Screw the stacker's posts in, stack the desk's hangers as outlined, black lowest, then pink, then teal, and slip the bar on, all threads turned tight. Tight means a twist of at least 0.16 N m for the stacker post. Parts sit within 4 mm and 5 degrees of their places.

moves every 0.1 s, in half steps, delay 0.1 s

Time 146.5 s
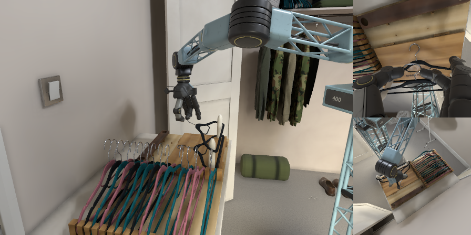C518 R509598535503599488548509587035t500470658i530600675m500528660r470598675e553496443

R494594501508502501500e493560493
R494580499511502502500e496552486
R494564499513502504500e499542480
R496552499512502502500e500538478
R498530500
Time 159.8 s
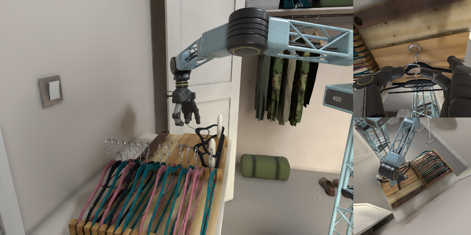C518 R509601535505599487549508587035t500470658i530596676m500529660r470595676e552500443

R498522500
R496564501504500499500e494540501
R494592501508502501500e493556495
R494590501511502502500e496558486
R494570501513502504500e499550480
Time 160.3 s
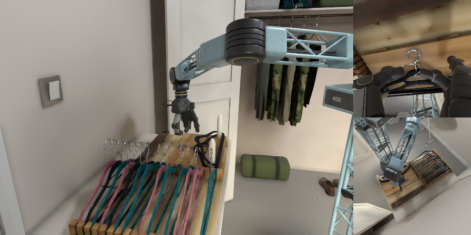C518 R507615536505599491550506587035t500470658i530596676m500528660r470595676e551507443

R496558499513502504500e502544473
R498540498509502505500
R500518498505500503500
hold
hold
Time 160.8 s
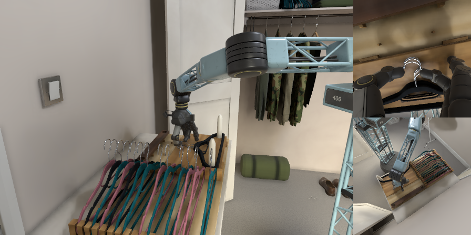C518 R507626536503600498550500587034t500470658i530596676m500528660r470595676e551516439

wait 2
R500500502t500503499m500495499
Rt500500501m500499500
R500500500t500499500m500501500
hold
Rt500498500m500502500
Rt500498500m500502500
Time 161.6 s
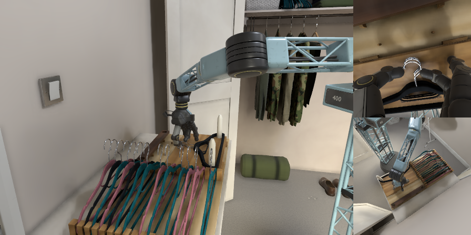C518 R507626536503600498550500587036t500469658i530596676m500529660r470595676e551516438

Rt500495500i500502499m500504500r500502499
Ri500515492r500515492
Ri500517490r500517491
Ri500516490r500516490
Ri500513491m500501500r500515489
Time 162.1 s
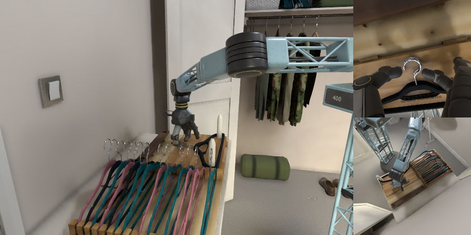C518 R507626536503600498550500587044t500465658i530610668m500533660r470609669e551516438

Ri500511491r500513490
R500486500t500498501i500507494m500502501
R500460500r500505496
R499428494t500497503i500505496m500504505e506460485
R495404483500500502500t500498502m500503504e511446470
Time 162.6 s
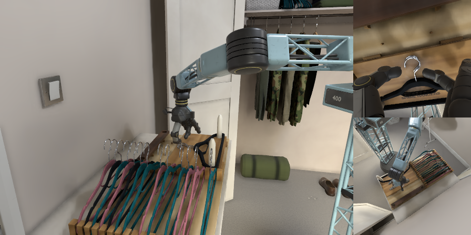C518 R507620536502600498550500587048t500463659i530622660m500535661r470624657e551514438

R487398459501496508500t500498503m500503504e518436450
R479404433502492514500m500501501e527430431
R473418407501488518500e537432415
R469428394501484520500e544434410
R468432390501480520500e549438413
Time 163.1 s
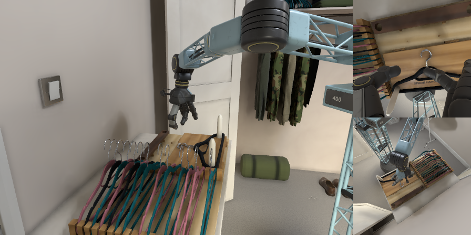C518 R501596519491600499544505590054t500461663i530624657m500538665r470625657e557497423

R468434390499478520500e552438421
R466436390497480521500t500499500e553442429
R466438390498484523500e556448430
R466444388498486523500t500499500e556454434
R465454384496490523500e558458436
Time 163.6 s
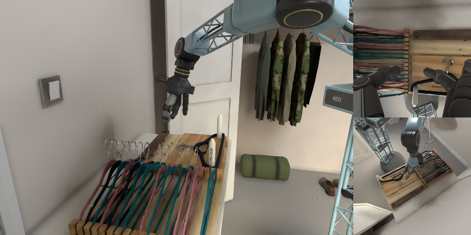C518 R492579490472596496526512596054t500460663i530624657m500538665r470625657e571481402

R465466384496496523500e558472436
R465478382496500523500e558484434
R464490380496504523500e558496432
R464502380496508523500e558506432
R465512386496510523500e555516436
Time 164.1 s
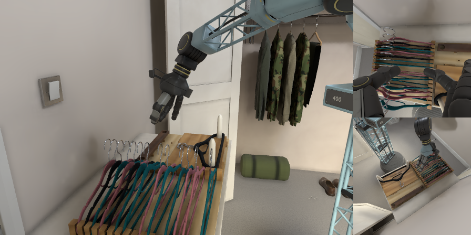C518 R482572459453588492522520596055t500460663i530624657m500538665r470625657e587475384

R468516392496508523500e551522441
R474514413497508519500e541522453
R482510436498506512500e531518465
R488506463497502509500e517514479
R493502485
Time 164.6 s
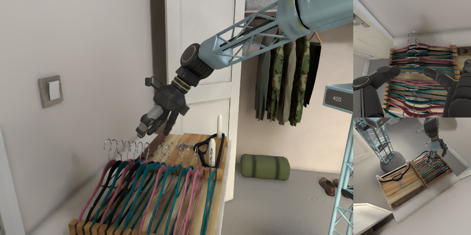C518 R474575436440579494525526593055t500460663i530624657m500538665r470625657e599480371

R497500496
hold
hold
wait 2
R488516502t500501500m500498500
R477532506t500504499i500497502m500494499r500496503
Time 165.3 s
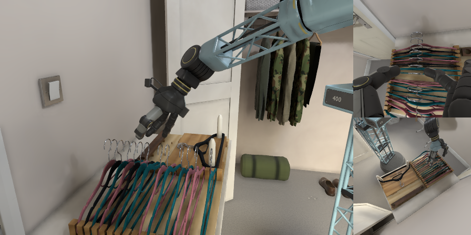C518 R474576435438579493524527593055t500460663i530624657m500538665r470625657e600481369

R469544507t500503496i500500499m500497496r500500501
R469542509t500502499i500499500m500498499r500500501e473540508
R473536506t500499499i500503498m500502499r500502498
R476530504t500502497i500502499m500499497
R486518504t500506497m500495497
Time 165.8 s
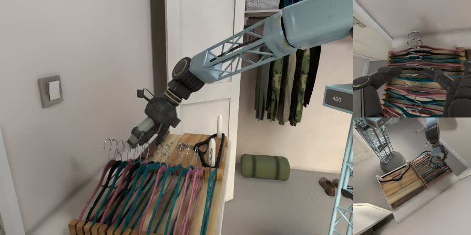C518 R467585436439579493524527593048t500463661i530624657m500534663r470624657e593489372

Rt500504498m500497498
Rm500496500
Rt500501500m500495500
Rt500504501
Rt500503500i500499501m500498499r500505496
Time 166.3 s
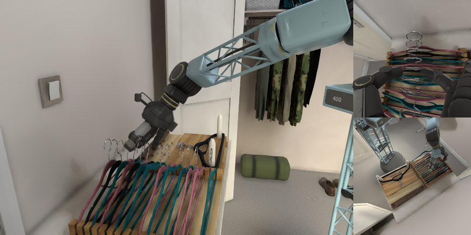C518 R465588437438579493524527593039t500467657i530625657m500529660r470619662e591490373

Rt500505499i500496504m500495498r500503498
Rt500507498i500493506m500492496r500498502
Ri500492507m500491496r500492506
Rt500507497i500490507m500490495r500492506
Rt500507497i500493505r500492506
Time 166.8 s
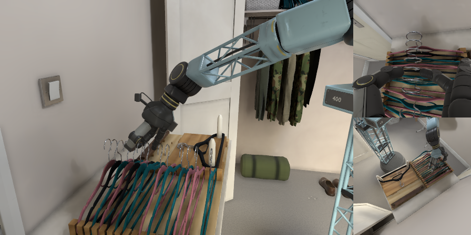C518 R465588437438579493524527593035t500469658i530617664m500528660r470618663e591490373

Ri500494504r500492505
Ri500492505r500492505
Rr500494504
Ri500494504r500493504
Ri500495503r500495503
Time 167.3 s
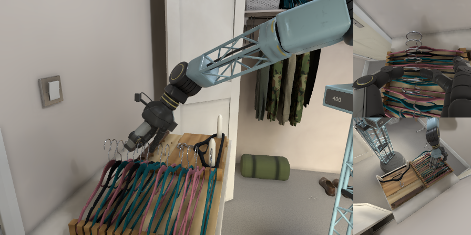C518 R465588437438579493524527593035t500469658i530605671m500528660r470606671e591490373

R500496500
R500472500i500499500m500490496r500498501
R500442500e514464500
R500410500i500499500e520448501
R500390502i500497501r500499500e525436504
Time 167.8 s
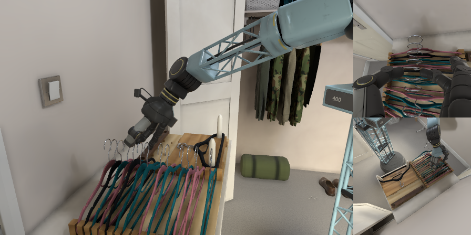C518 R465582437438578493524527593035t500469658i530601674m500528660r470600674e592487373

R499376508e524428512
R504376522i500496502r500498501e519430519
R510392551500500498500i500496502r500497501e507434531
R518414584499500496500e491442544
R526450613e472456555
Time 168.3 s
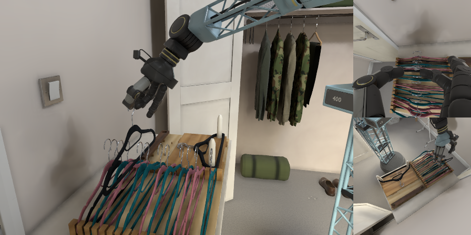C518 R466552442439579493524527593035t500469658i530596676m500528660r470597675e597469377

R531478627499498494500r500499500e460468563
R531494631499498494500e452478569
R532498633499498494500e451482573
R536500634499498494500e452484577
R543500631499498494500e454486578
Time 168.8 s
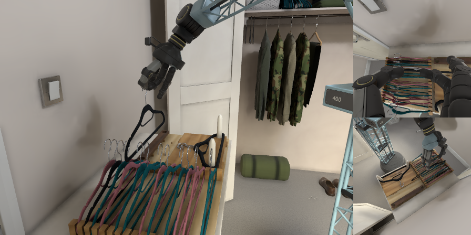C518 R474545474442581492524526593035t500469658i530595677m500528660r470595676e587461394

R560500618499500494500e466484568
R581498602499500494500e483476555
R605498574499500494500e502468536
R622498553499498494500e515464518
R629500536e524462508
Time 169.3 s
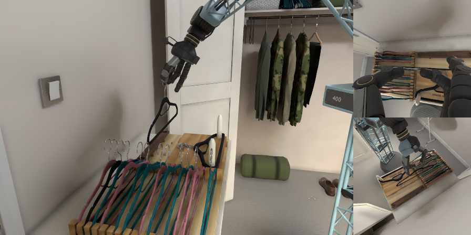C518 R493545502446584490525527593035t500469658i530595677m500528660r470595676e581455410

R632500527499500494500e525462506
R634500525499500492500e526462508
R633500523499498492500e524464512
R633500523e523466517
R632502525499498494500e518468523
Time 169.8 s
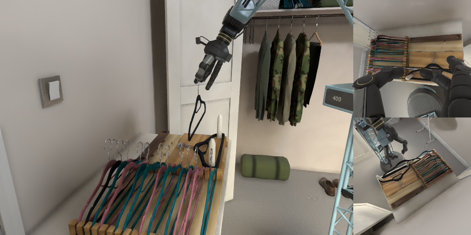C518 R527545510449585489525527593035t500469658i530595677m500528660r470595676e588444412

R626508530499498492500e505474534
R611520537e492482548
R562538547e469502560
R510550551499500496500e451524563
R456540542498500488500e450540541
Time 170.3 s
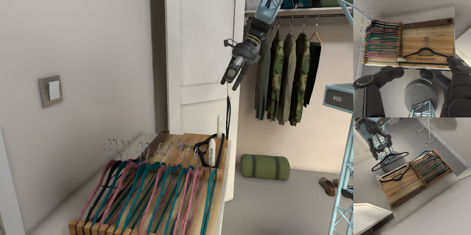C518 R556549519451587488524527593035t500469658i530595677m500528660r470595676e587439423

R424520531497502482500e456546515
R405512524496504472500e452560506
R396520523492508465500e443574513
R395534525494508464500e439582522
R401544524497508468500e440586530
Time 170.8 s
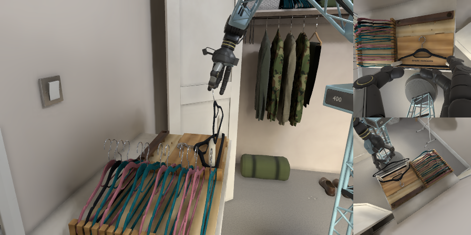C518 R538557528469594484532526591035t500469658i530595677m500528660r470595676e574453430

R412558522500508474500e444590529
R420572519502510477500e452588528
R432584515503508481500e457586525
R445592511504506485500e463586522
R459598511504506487500e469584519
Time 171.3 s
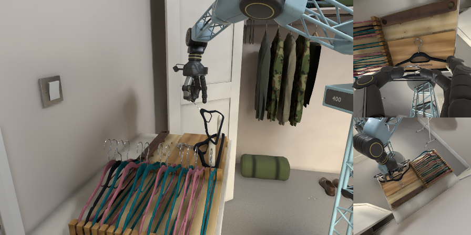C518 R516573533494599485545516588035t500469658i530595677m500528660r470595676e559476438

R471604507504504489500e474580516
R483604505505502491500e480574511
R488606502503502495500e485568507
R490602500504502499500e488564502
R494596501506502501500t500508497m500490497e491562495
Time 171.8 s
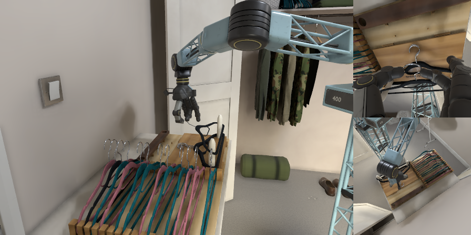C518 R508601535504599488549508587035t500470658i530595677m500528660r470595676e553498443

R494584501511502502500e494554489
R496572499511502502500e499548480
R496560499511502502500
R496548501509500503500
R498526500506500501500
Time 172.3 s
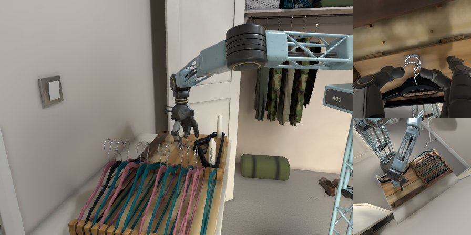C518 R507622536504600496550502586034t500470659i530595677m500528660r470595676e551512441

R500508500
hold
hold
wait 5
Rt500504498m500495499
Rt500501500m500499500
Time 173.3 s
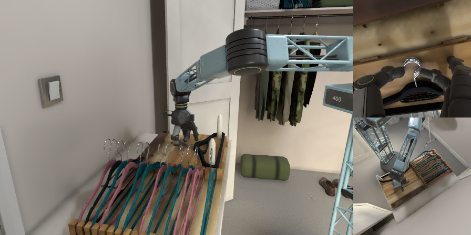C518 R506626536503600498550500586033t500471659i530595677m500528661r470595676e551514439

Rt500499500m500501500
hold
Rt500498500m500502500
Rm500502500
Rt500495500m500505500
Ri500515492r500514493
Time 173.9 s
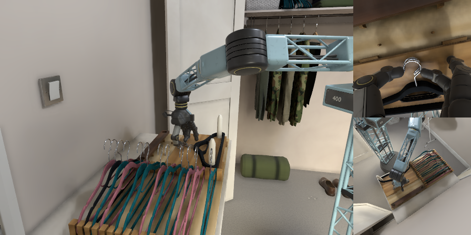C518 R506626536503600498550500586037t500469659i530595677m500530661r470595676e551514439

Rt500496499i500520488r500517491
Ri500520487r500516490
Ri500516489r500516489
Ri500511492r500513491
R500488500t500498501i500507495m500502500r500509493
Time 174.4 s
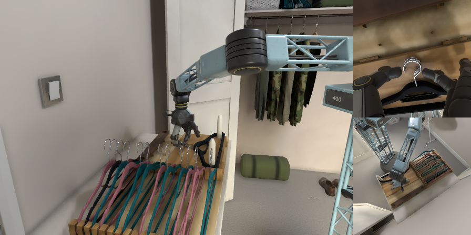C518 R506626536503600498550500586045t500464658i530620661m500533661r470619662e551514439

R500462500e503478493
R499430494500500502500t500497504i500501499m500503503r500502498e506460485
R493404483501498504500t500498503i500502498m500503504e512440472
R482394464501496508500t500497504m500503504e517434457
R467404434500496512500m500501502r500503497e526434437
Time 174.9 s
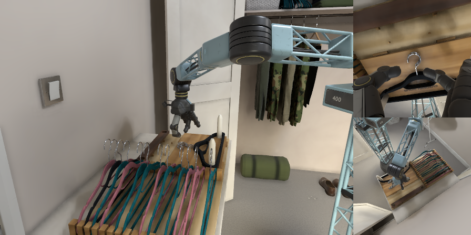C518 R505610533501600499549501587053t500461661i530623659m500537664r470622659e552506436

R457418412501494516500e534438422
R451428398501492520500e539442417
R449432397502492522500e543446418
R449434395502494522500e546450422
R448436393502494522500e549452425
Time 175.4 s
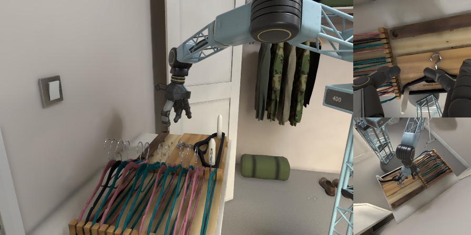C518 R493589510483599500544508590055t500460664i530623659m500538665r470622659e561490417

R448438393500494522500e549456429
R448444393500494522500e548464435
R446452391500494522500e549472437
R445464387500494522500e547482440
R445476387498494525500e545490442
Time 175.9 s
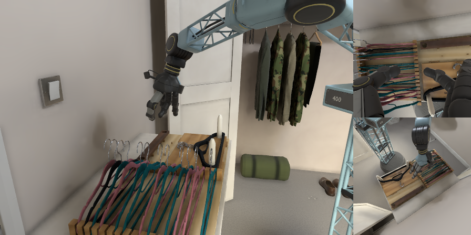C518 R478574481464593499536515592055t500460663i530623659m500538665r470622659e574480398

R445490387498494525500e542500445
R445502387498496525500e536510448
R446510391498496525500e533516452
R449514399498496523500e527522457
R458514416497496519500e521524466
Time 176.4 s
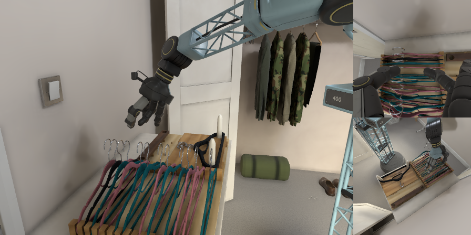C518 R463573451446584496528523593055t500460663i530623659m500538665r470622659e585480384

R470510438498498514500
R482508464500500510500
R491504483
hold
hold
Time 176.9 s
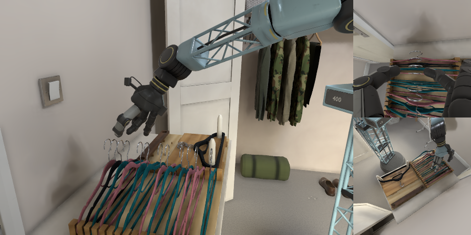C518 R457575439438579494525526593055t500460663i530623659m500538665r470622659e589484378

R500500500
hold
R500500500
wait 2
R488516504t500502499i500502498m500498500r500502498
R477532506t500504498i500500499m500495499r500501499
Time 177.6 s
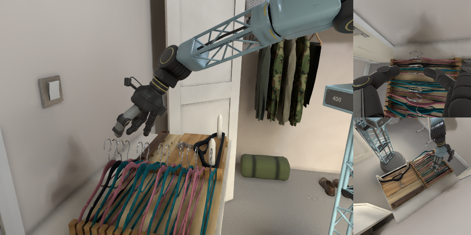C518 R457575439438578494525526593055t500460663i530623659m500538665r470622659e589484378

R469544507t500503495i500502498m500497495r500503497e472536515
R469542507t500501499i500502498m500498499r500503498e472540515
R473538506t500499500i500505496m500502499r500504497e474534516
R477530506t500502498m500498498e480528513
R486516504t500506497m500495497
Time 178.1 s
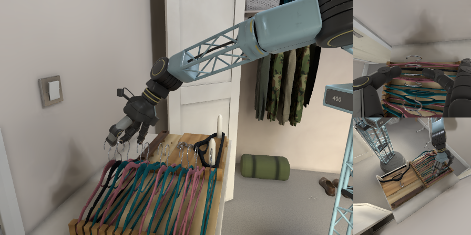C518 R450585441439579494525526593049t500463661i530621660m500535663r470623658e582492382

R496504501t500504498m500497498
Rm500497499
Rm500495500
Rt500504500
Ri500499501m500498499r500501499
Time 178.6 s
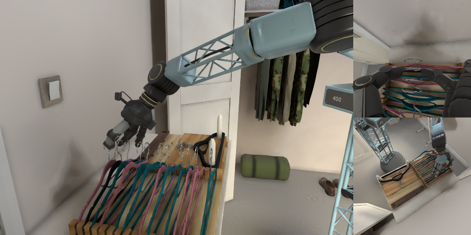C518 R448587441438578494525526593039t500467658i530625657m500530660r470623658e581495383

Rt500506499i500497503m500496498r500498501
Rt500507498i500493506m500492496r500494505
Ri500491507m500490496r500492506
Rt500507497i500492506r500493505
Ri500492506r500496503
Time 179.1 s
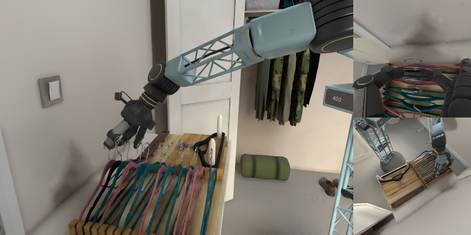C518 R448587441438578494525526593036t500469658i530618663m500529660r470614666e581495383

Ri500492505r500499501
Ri500492505
Ri500492505
Ri500492505
Ri500492504r500499500
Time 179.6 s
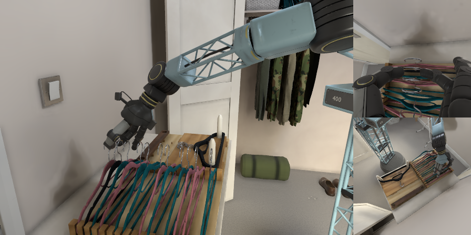C518 R448587441438578494525526593035t500470658i530606671m500529660r470609670e581495383

R500496500
R500472500
R500440502i500496502r500495503e509464503
R500404502r500493504e513448504
R500384502e517438505
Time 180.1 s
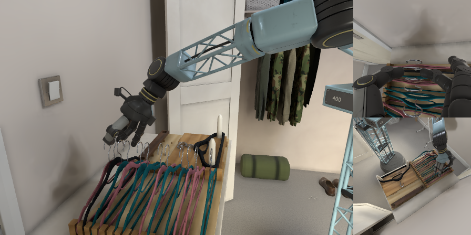C518 R448581441438578494525526593035t500470658i530597675m500529660r470606671e582491383

R500372510e518432511
R504374528500498498500r500497501e513434520
R514394563e500440535
R522420598497500496500r500497501e486446549
R530456623497500494500r500496501e473460561
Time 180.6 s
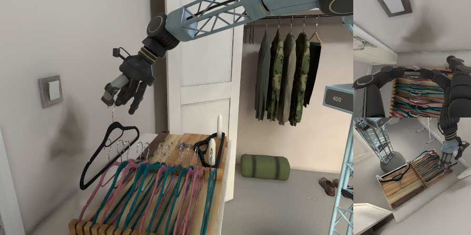C518 R449551447439579494524526593035t500470658i530595677m500529660r470598675e585474387

R532482633499498494500e465472569
R534498636499498494500e459482573
R535498638499498494500e460484577
R542500637499498494500e462486579
R551500629499498494500e469484574
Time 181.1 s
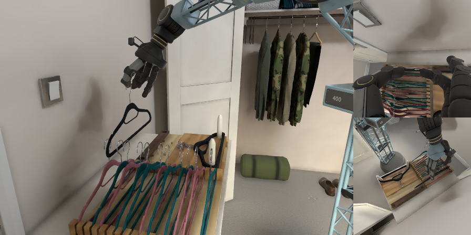C518 R458545482443581492525526593035t500470658i530595677m500529660r470594676e577467405

R576500607499498494500e487476555
R603498585499500494500e503468532
R624498553499500496500e521460507
R635498531499500496500e531454493
R641500518499498494500e536454486
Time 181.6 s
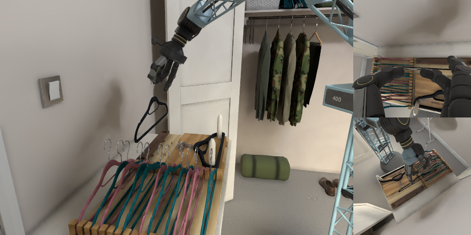C518 R481545507446584490524527593035t500470658i530595677m500529660r470594676e575459417

R642500514499498494500e537456488
R642500514499498494500e535458492
R640500512499498492500e534460497
R640500516e531460503
R640500516499500494500e530462507
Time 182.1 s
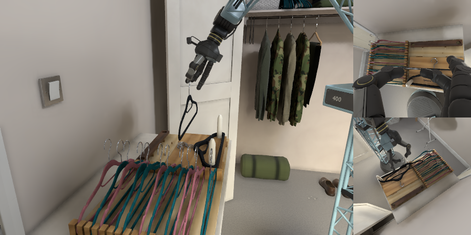C518 R518545512449585489524527593035t500470658i530595677m500529660r470594676e584447414

R642500513499498492500e526464512
R636504516e520468521
R610526531499498494500e493484544
R574546547e466504562
R512546549499500494500e455522558
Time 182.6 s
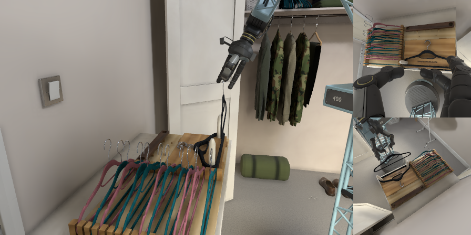C518 R553547516451586488524527593035t500470658i530595677m500529660r470594676e589438420

R458532539499502492500e457534537
R418520530497504480500e454550516
R399516527493504469500e445566511
R391524528492506463500e438580516
R393536527494508462500e437586524
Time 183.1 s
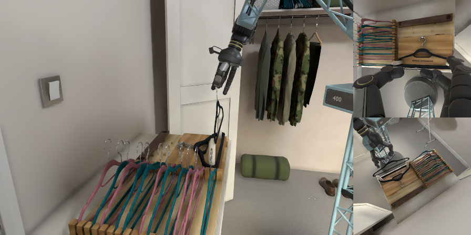C518 R542555526463592485529527592035t500470658i530595677m500529660r470594676e577449429

R401550524497510468500e440590528
R408564521500510474500e444592529
R422580519502508477500e452590526
R434588515505508481500e457590525
R449598510506506485500e465588520
